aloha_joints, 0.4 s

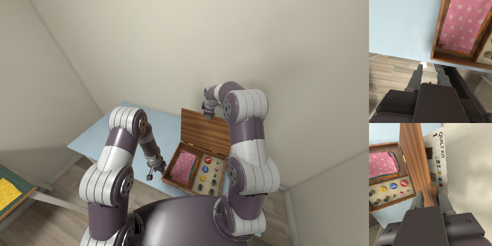R joints 2 22 17 83 -14 41 -54, 563 -243 413, 31 -17 -94, 82 -45 35, 38. L joints -17 37 19 120 2 3 -15, 350 101 182, 1 -1 -100, -49 -87 0, 39. Torso joints 862. Base. Camera 20 -11 939, 68 -9 -72, -14 -99 0
[-0.292, 0.644, 0.334, 2.094, 0.043, 0.060, -0.265, 0.42, 0.038, 0.384, 0.294, 1.444, -0.247, 0.711, -0.938, 0.40, 0.862, 0.000, 0.000, 0.000]

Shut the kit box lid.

[-0.291, 0.630, 0.341, 2.107, 0.058, 0.049, -0.281, 0.42, 0.035, 0.377, 0.301, 1.460, -0.246, 0.709, -0.937, 0.39, 0.862, -0.014, 0.008, 0.000]
